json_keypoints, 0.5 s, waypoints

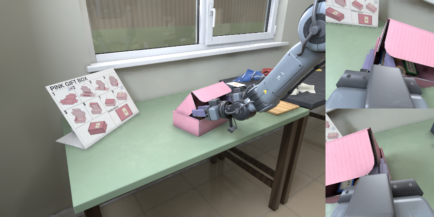R 428 -112 109, 96 -4 -29, -6 -100 -7, 6. L 402 109 114, 96 5 -29, 8 -100 6, 32. Base. Camera -114 706 446, 73 -57 -37, -63 -77 -6
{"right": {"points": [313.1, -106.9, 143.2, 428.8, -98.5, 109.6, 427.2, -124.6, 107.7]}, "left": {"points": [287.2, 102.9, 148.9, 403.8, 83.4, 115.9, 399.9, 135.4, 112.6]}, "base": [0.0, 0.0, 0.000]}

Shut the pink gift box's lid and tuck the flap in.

{"right": {"points": [312.8, -106.3, 142.8, 428.3, -101.1, 108.8, 427.0, -121.0, 107.4]}, "left": {"points": [242.7, 121.6, 197.4, 353.6, 105.7, 150.0, 351.3, 145.8, 148.2]}}
